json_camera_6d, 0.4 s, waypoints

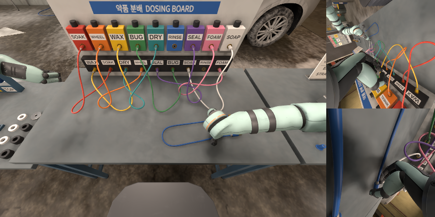R 272 37 565, 80 14 58, -43 -53 73, 23, tips 12 11 105, 16 44 90, 3 49 105. L -348 -110 389, -1 -31 95, -95 -31 -11, 0, tips 14 -31 91, 15 -47 91, 5 -37 62. Base. Head 0 45. Camera 1328, 0 -58 -81
{"right": {"position": [0.272, 0.037, 0.565], "rotation": [-0.413, 0.833, 0.368, -0.426, -0.534, 0.730], "gripper": 0.023, "thumb": [0.012, 0.011, 0.105], "index": [0.016, 0.044, 0.090], "middle": [0.003, 0.049, 0.105]}, "left": {"position": [-0.348, -0.110, 0.389], "rotation": [-0.324, 0.902, 0.286, -0.946, -0.305, -0.110], "gripper": 0.000, "thumb": [0.014, -0.031, 0.091], "index": [0.015, -0.047, 0.091], "middle": [0.005, -0.037, 0.062]}, "base": [0.000, 0.000, 0.000], "head": [0.000, 0.785]}

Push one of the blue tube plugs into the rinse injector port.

{"right": {"position": [0.272, 0.038, 0.566], "rotation": [-0.412, 0.834, 0.367, -0.426, -0.533, 0.731], "gripper": 0.000, "thumb": [0.016, 0.045, 0.099], "index": [0.016, 0.044, 0.090], "middle": [0.003, 0.049, 0.105]}, "left": {"position": [-0.348, -0.110, 0.389], "rotation": [-0.324, 0.902, 0.286, -0.946, -0.305, -0.110], "gripper": 0.000, "thumb": [0.014, -0.031, 0.091], "index": [0.015, -0.048, 0.092], "middle": [0.005, -0.037, 0.062]}, "base": [0.000, 0.000, 0.000], "head": [0.000, 0.785]}
